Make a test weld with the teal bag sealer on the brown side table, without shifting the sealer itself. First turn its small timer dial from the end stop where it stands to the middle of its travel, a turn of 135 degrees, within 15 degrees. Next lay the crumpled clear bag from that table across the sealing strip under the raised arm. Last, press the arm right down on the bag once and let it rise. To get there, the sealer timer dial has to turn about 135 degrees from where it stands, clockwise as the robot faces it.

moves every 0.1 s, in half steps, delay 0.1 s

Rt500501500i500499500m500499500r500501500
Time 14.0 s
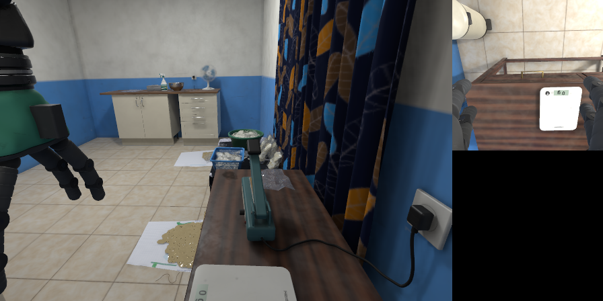C520 R447542301500600500505500600126t518426647i518574647m482574647r482426647e426480313

R505500504498508497500t500509500i500491500m500491500r500509500
R514500510494520495500t500512500i500488500m500488500r500512500
R524498518490536490500t500511500i500489500m500489500r500511500
R535496522488550482500t500507499i500490499m500490499r500510499
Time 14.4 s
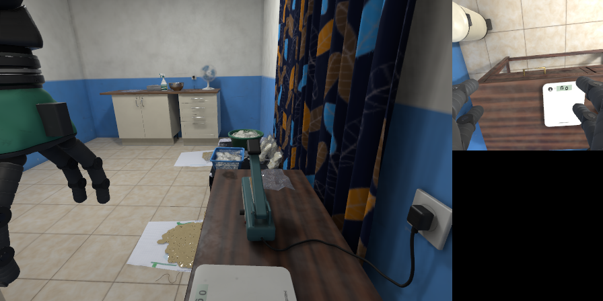C520 R451542302504600495520504598107t518438647i518562647m482562647r482438647e426480317

R541494528487556477500t500505500i500489500m500489500r500511500
R542490530489556473500t500505500i500489500m500489500r500511500
R540488531493556471500t500506500i500488500m500488500r500512500
R539486532495556467500t500508500i500489500m500489500r500511500
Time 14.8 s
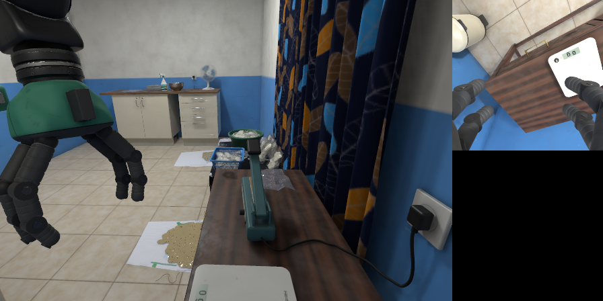C520 R460540308518597482560503580087t518445647i518548647m482548647r482452647e426480330

R539484536498554465500t500508500i500489500m500489500r500511500
R539482539501552466500t500509500i500488500m500488500r500512500
R539478539504550463500t500509500i500488500m500488500r500512500
R537474540507548461500t500509500i500488500m500488500r500512500
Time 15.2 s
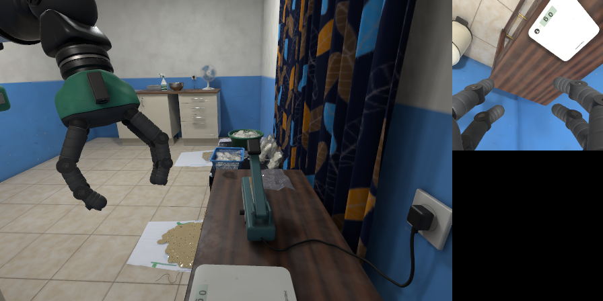C520 R470536316534590471585484550061t518457647i518534647m482534647r482466647e425481342

R535472544512546458500t500511500i500495500m500495500r500505500
R536472546515544458500t500512500i500496500m500496500r500504500
R533472548517542457500t500505500
R532468551520540455500t500506499i500487497m500487497r500513497
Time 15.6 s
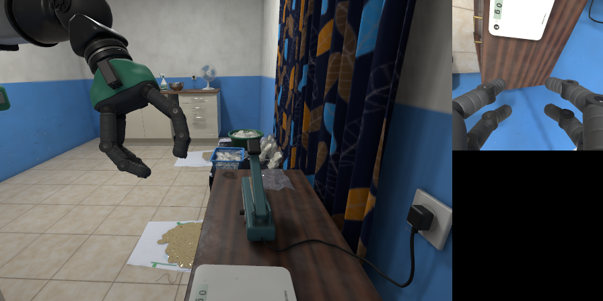C520 R478529326550580466586453516042t518469647i518527647m482527647r482473647e423480354

R529466553525538454500t500504500i500499500m500499500r500501500
R529464557527534455500t500508499i500492498m500492498r500509498
R528462559530532455500t500502500i500505501m500505501r500495501
R524462561533528456500
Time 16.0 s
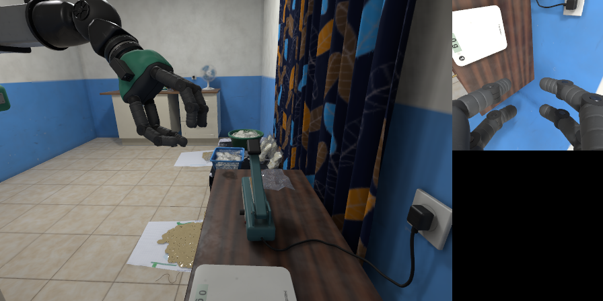C520 R485521338566566465565426483029t518476646i518521646m482521646r482480646e420481365

R522460565536526456500
R519458567538524457500
R516458569541520457500
R513456569544516458500
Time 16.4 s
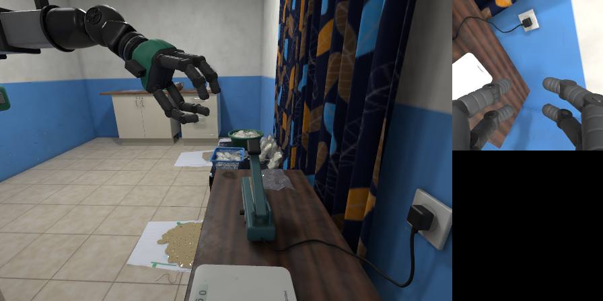C520 R490512353579552468533419451036t518474646i518526647m482526647r482474647e416480376

R511456573546512457500
R509456576550510459500
R505456579551508461500
R501456579552504462500
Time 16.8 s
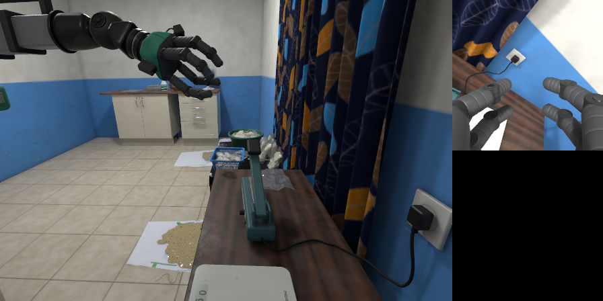C520 R492502370591536477505437422036t518474646i518526647m482526647r482474647e412480386

R497454582556500464500
R493454582558498468500
R491456579554494473500
R489460576550492478500
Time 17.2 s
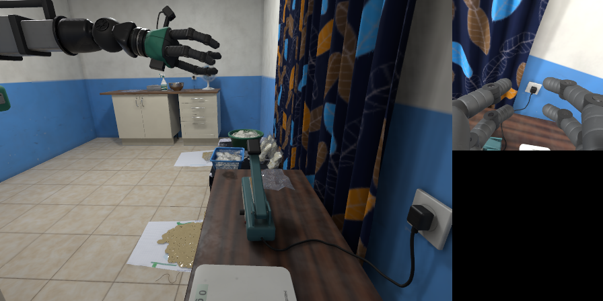C520 R491492389598519490495474403036t518474646i518526647m482526647r482474647e406481395

R488466561543492481500
R488474547531494486500
R492486527519496492500
R498494511508498497500
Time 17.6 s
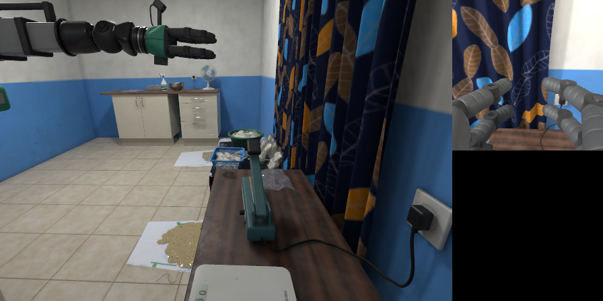C520 R489487399599510497498499400036t518474646i518526647m482526647r482474647e403481400

hold
hold
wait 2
R500506500
R500514500e500514500
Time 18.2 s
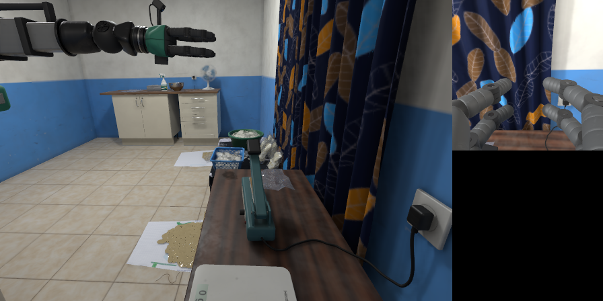C520 R489487399600509498498500400036t518474646i518526647m482526647r482474647e403481400

R500522500e500522500
R500530500e500528500
R500536500e500536500
R500542500e500540500
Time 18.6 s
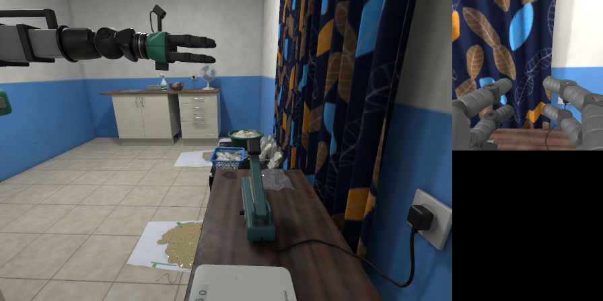C520 R489492399600510498498500400036t518474646i518526647m482526647r482474647e403487400

R500548500e500542500
R500552500e502544499
R500556500e502544499
R500552500e502542499
